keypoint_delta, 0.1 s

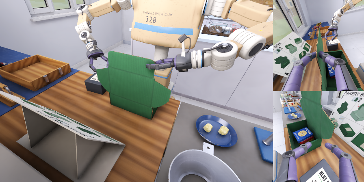R -176 349 636, 48 48 -73, -84 2 -54, 37, tips 0 -28 146, 0 26 147. L 57 228 456, -90 30 31, 37 17 91, 0, tips 0 7 145, 0 -7 146. Base. Camera 1319, 1 61 79, 100 -2 0

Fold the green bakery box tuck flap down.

R456484472516502526540501521t500505499i500492498 L506504512495499492493489486t500483491i500526485 B500500500
